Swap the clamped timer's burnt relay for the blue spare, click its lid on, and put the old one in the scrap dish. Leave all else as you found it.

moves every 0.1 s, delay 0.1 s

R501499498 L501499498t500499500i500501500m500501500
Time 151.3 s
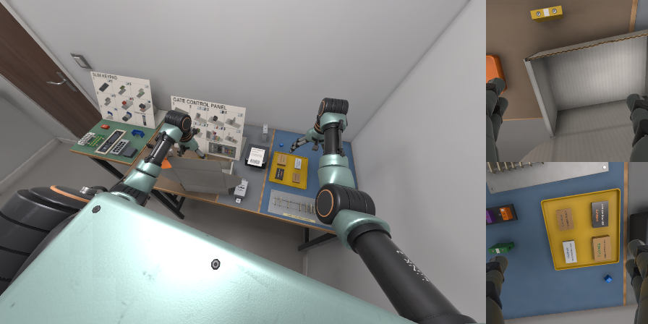C556 R572646361500600500406500535126t500425646i512574647m488574647e559597283 L440663366500600500594500465126t500575645i512426647m488426647e413618291

L500497499t500491500i500509500m500509500
L498493499500499500500t500488500i500512500m500512500
L490492499500496497500t500489500i500511500m500511500
L480494499499491494500t500492500i500511500m500511500
L470498499499487492500t500493500i500511500m500511500
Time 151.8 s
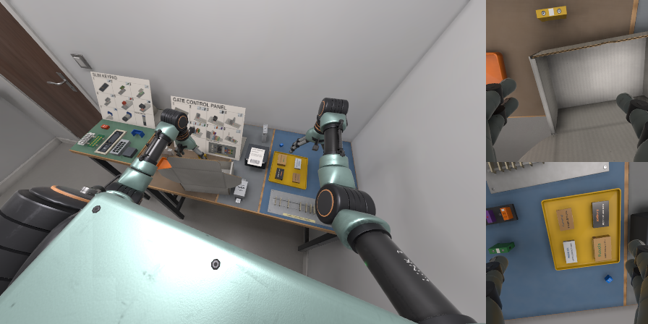C556 R572646361500600500406500535126t500425646i512574647m488574647e558597283 L435661366504600499596496472104t500562646i512440647m488440647e406613292

L466504499498486490500t500494500i500511500m500511500
L472510499498488491500t500494500i500511500m500511500
L485516500499492494500t500494500i500511500m500511500
L497521499t500493500i500511500m500511500
L504524498500499500500t500492500i500511500m500511500
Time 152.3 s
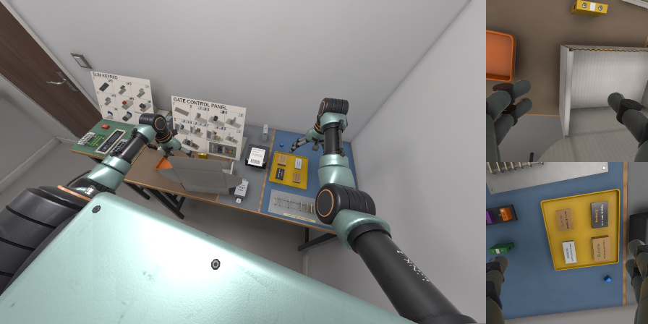C556 R573646361500600500406500535126t500425646i512574647m488574647e560597283 L425668366518598498598482490078t500552646i512457647m488457647e397607289

L506525498t500491500i500512500m500512500
L505524498t500491500i500512500m500512500
L504519498t500491500i500512500m500512500
L503513498t500491500i500513500m500513500
L502507498t500489500i500506500m500506500
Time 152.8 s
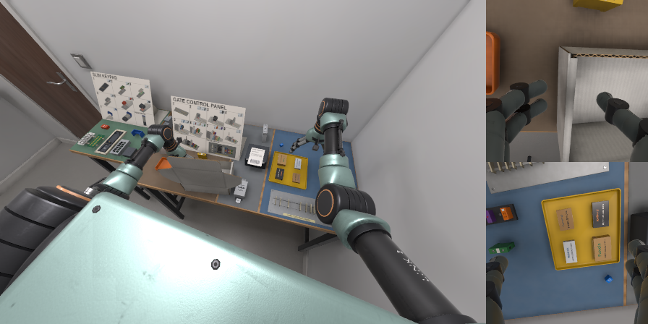C556 R572646361500600500406500535126t500425646i512574647m488574647e559597283 L426680366517599498598483490048t500539646i512474647m488474647e403613289

Lt500488500i500506500m500506500
Lt500487500
Lt500496499i500505499m500505499
Lt500486495i500512496m500512496
Lt500495499i500503499m500503499
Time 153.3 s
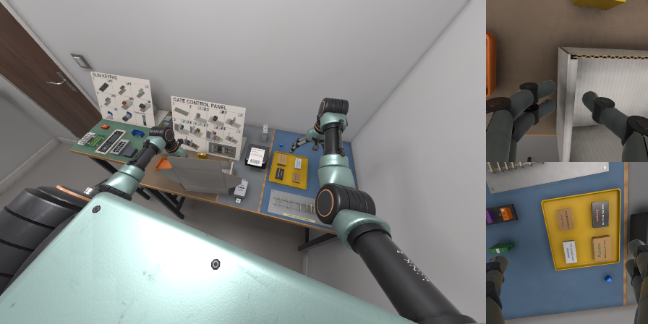C556 R572646361500600500406500535126t500425646i512574647m488574647e559597283 L427681366517599498598483490024t500524645i512483646m488483646e403613289

Lt500487497i500507498m500507498
L500497497t500502502i500494502m500494502
hold
hold
hold
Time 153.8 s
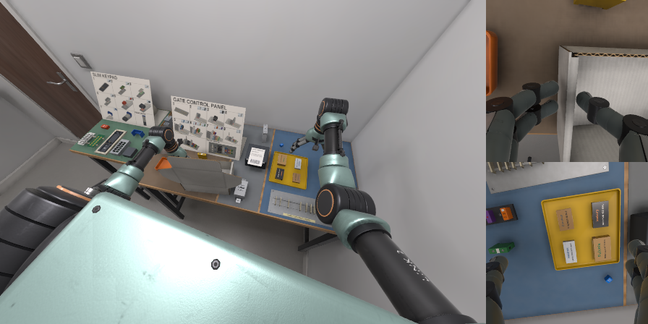C556 R572646361500600500406500535126t500425646i512574647m488574647e559597283 L426680366517599498598483490022t500521645i512481647m488481647e403613288

hold
L502500500
Lt500496500i500504500m500504500
L501500499i500505500m500505500
Lt500495500i500505500m500505500
Lt500495500i500505500m500505500
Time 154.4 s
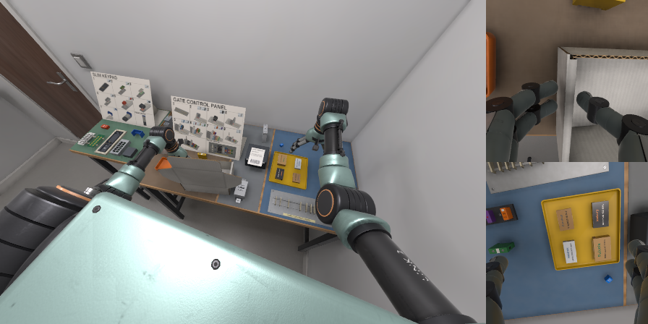C556 R572646361500600500406500535126t500425646i512574647m488574647e559597283 L427681366517599498598483490017t500518645i512484647m488484647e403613288

Lt500496500i500505500m500505500
R500499498 Lt500495500i500505500m500505500
Lt500495500i500505500m500505500
L501498499t500498499i500502499m500502499
Lt500493497i500506497m500506497
Lt500489494i500509495m500509495
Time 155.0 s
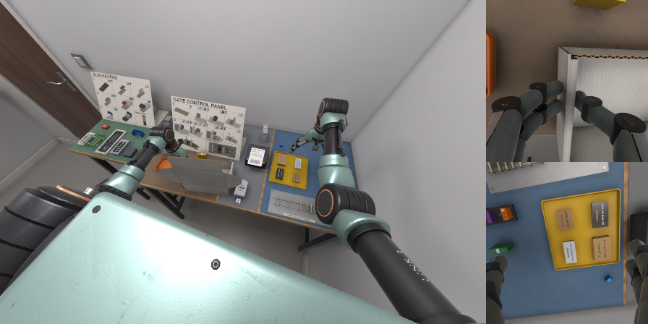C556 R572646361500600500406500535126t500425646i512574647m488574647e559597283 L427681366517599498598483490008t500513646i512489647m488489647e403613289

L500499499t500488494i500509496m500510496
L497499499500501499500t500487494i500509496
L494498500500502499500
L489498502500503500500t500488495
L486498503500504500500
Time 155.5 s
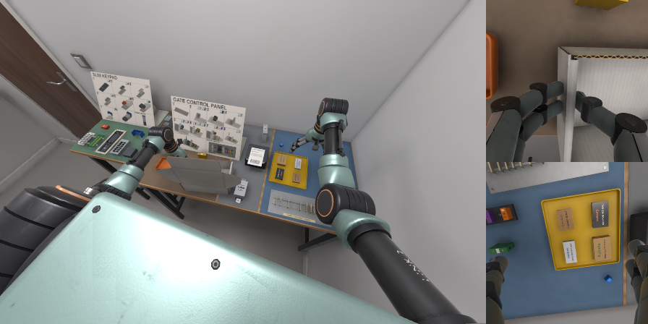C556 R572646361500600500406500535126t500425646i512574647m488574647e559597283 L425681367518598498598482488005t500512645i512490646m488490646e403612290

L484498503500505500500
L485498502500504500500
L488498502500503500500
L492498501500503500500
hold
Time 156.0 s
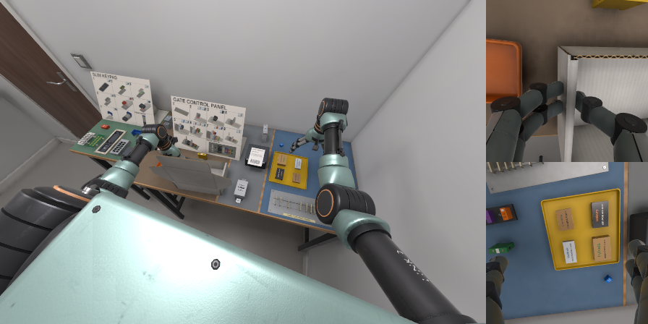C556 R572646361500600500406500535126t500425646i512574647m488574647e559597283 L417681369517598496597482481005t500512645i512490646m488490646e401610292

L499499499
L500499498
hold
Lt500490496i500507498m500507498
Lt500497499i500502499m500502499
Lt500501500i500499500m500499500
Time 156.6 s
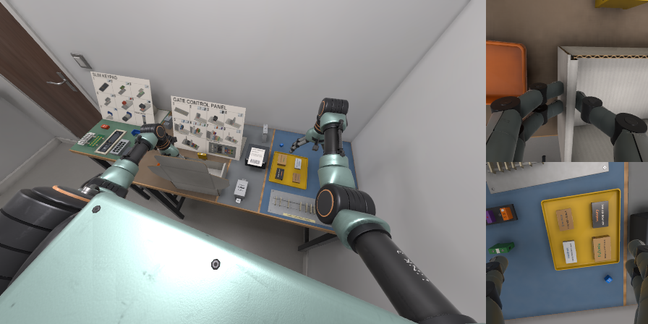C556 R572646361500600500406500535126t500425646i512574647m488574647e559597283 L416681369517598496596482480006t500512645i512489646m488490647e401610292

Lt500502500i500498500m500498500
Lt500503500i500497500m500497500
Lt500504500i500496500m500496500
Lt500505500i500494500m500494500
hold
Lm500496500
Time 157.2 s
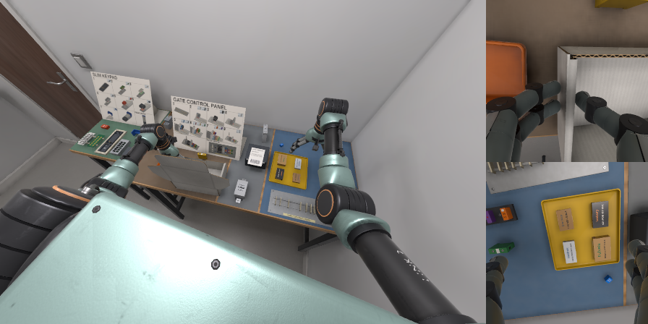C556 R572646361500600500406500535126t500425646i512574647m488574647e559597283 L416681369517598496596482480018t500518645i512484646m488484647e401610292

hold
L500497499
L500492499
L500486499
L500475502501500501500
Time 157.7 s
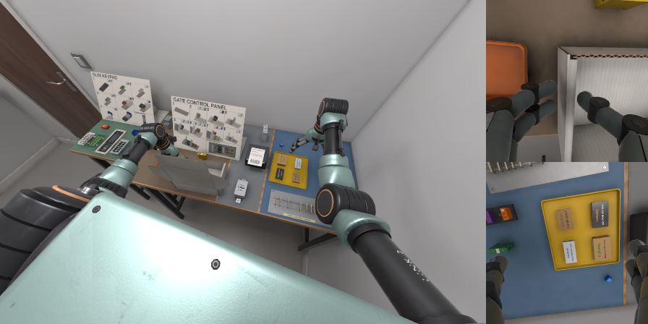C556 R572646361500600500406500535126t500425646i512574647m488574647e559597283 L416678369517598496596482480021t500520645i512481646m488481647e400608292

L503464507t500504500i500496500m500496500
L511456514500500502500t500513500i500487500m500488500
L519452520500501503500t500520500i500480500m500480500
L524451524501501503500t500518500i500482500m500482500
L528451527501501503500i500488500
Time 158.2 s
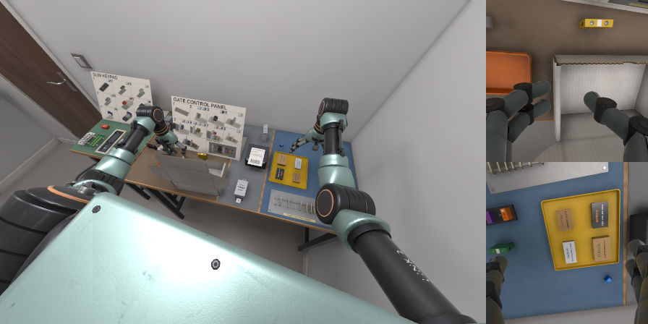C556 R572646361500600500406500535126t500425646i512574647m488574647e559597283 L423656378513599497597486479055t500537646i512465647m488465647e403605301

L531454527501500504500
L534460524501500504500
L542471521501501504500
L550483518501501504500
L556492516501501504500
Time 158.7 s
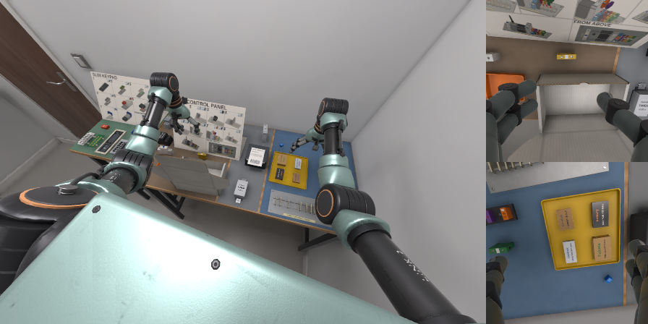C556 R572646361500600500406500535126t500425646i512574647m488574647e559597283 L443638392507600499597493478065t500542646i512459647m488460647e427603317

L560496515501501504500
L557498513501500504500
L552499511501500503500
L539499508501501502500
L523498504
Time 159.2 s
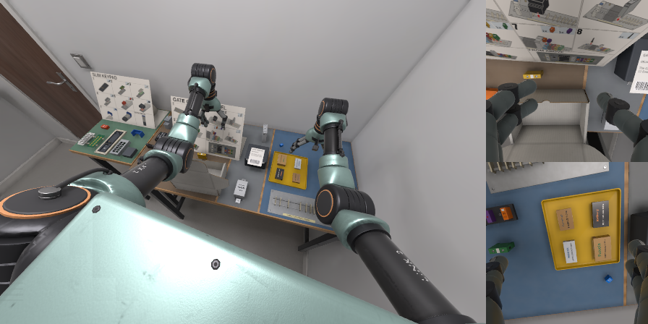C556 R572646361500600500406500535126t500425646i512574647m488574647e558597282 L470637399501600499597499477065t500542646i512459647m488460647e452597324

L510498501
L503499499501500500500
hold
hold
B499499500
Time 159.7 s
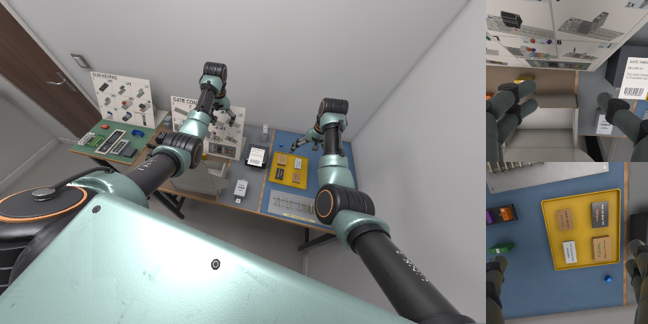C556 R572646361500600500406500535126t500425646i512574647m488574647e559597283 L474637400500600500597500476065t500542646i512459647m488460647e455596324

B493495500
B481488499
B468479498
B460473498
B455469498
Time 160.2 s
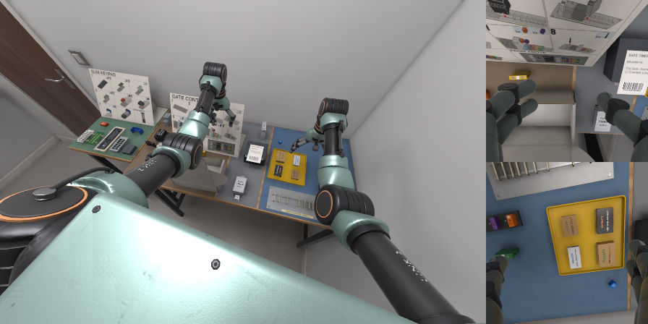C556 R572646359500600499406500535126t500425646i512574647m488574647e559598279 L474638399500600500597500476065t500542646i512459647m488460647e456597321

B455470498
B460474498
B470480498
B482488499
hold
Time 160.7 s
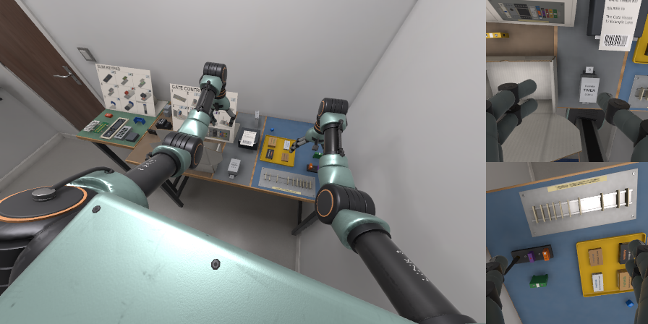C555 R572646363500600500406500535126t500425646i512574647m488574647e558597286 L474637402500600500597500476065t500542646i512459647m488460647e455595328

hold
hold
hold
hold
hold
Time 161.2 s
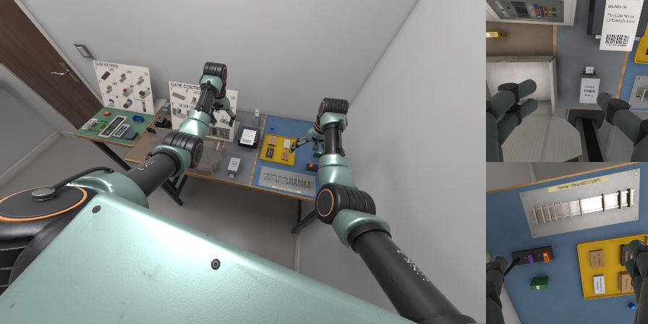C556 R572646361500600499406500535126t500425646i512574647m488574647e558597281 L474637400500600500597500476065t500542646i512459647m488460647e455596323

hold
hold
hold
hold
Rt500506500i500494500m500494500 L501504495
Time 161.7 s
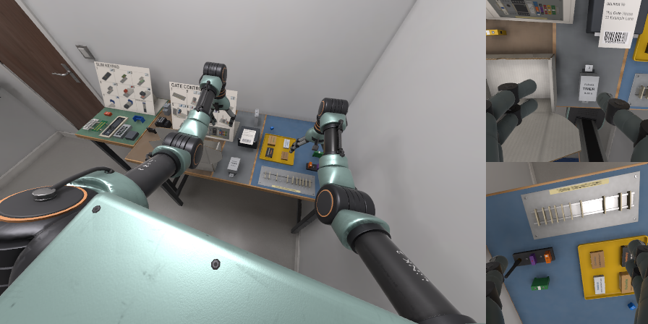C556 R572646361500600500406500535126t500425646i512574647m488574647e558597282 L474637400500600500597500476065t500542646i512459647m488460647e455596324

Rt500512500i500488500m500488500 L504510489
Rt500511500i500489500m500489500 L507521483
Rt500509499i500490499m500490499 L510531479
Rt500507500i500489500m500489500 L512540474
Rt500506500i500489500m500489500 L514544472
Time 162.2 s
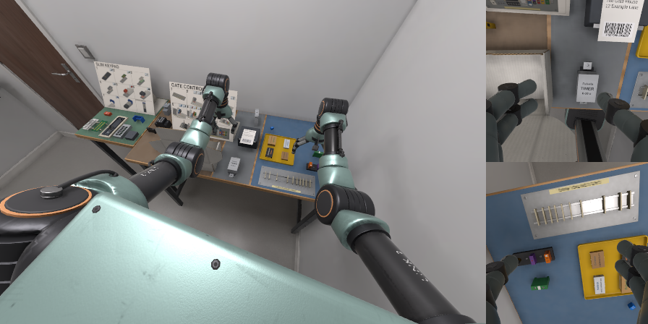C556 R572646361500600500406500535100t500440646i512557647m488557647e558597283 L478652392500600500597500476065t500542646i512459647m488460647e456606316

Rt500506500i500488500m500488500 L514544472
Rt500507500i500489500m500489500 L513544473
Rt500507500i500489500m500489500 L512541474
Rt500508500i500488500m500488500 L510535477
Rt500509500i500488500m500488500 L508526482
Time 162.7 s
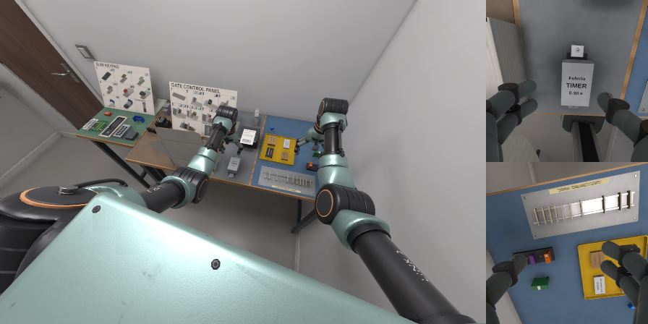C556 R572646361500600500406500535076t500449646i512542647m488542647e558597283 L484673380500600500597500476065t500542646i512459647m488460647e458617303

Rt500509500i500488500m500488500 L505516488
Rt500509500i500488500m500488500 L502506495
Rt500509500i500488500m500488500
Rt500512500i500494500m500494500 L500499499
Rt500512500i500494500m500494500
